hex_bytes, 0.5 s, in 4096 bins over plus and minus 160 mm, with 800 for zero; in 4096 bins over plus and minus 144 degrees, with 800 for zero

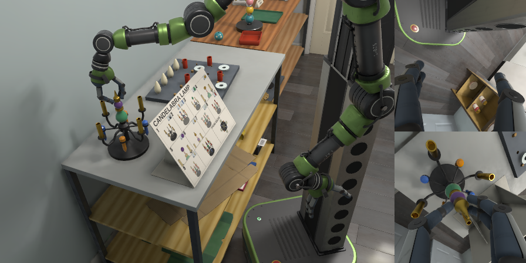R -380 770 1211, 22 97 15, 80 -26 53, 24, tips 0 -21 145, 12 20 147, -12 20 147. L 397 1058 865, 39 92 7, 91 -39 16, 126, tips 0 75 145, 12 -74 147, -12 -74 147. Base. Camera 1810, -5 62 78, 100 7 0

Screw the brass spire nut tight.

7D78168068028D84C8C1F8007F180080080F80080080E800800800800800800800000800800800800800800800800800800800800
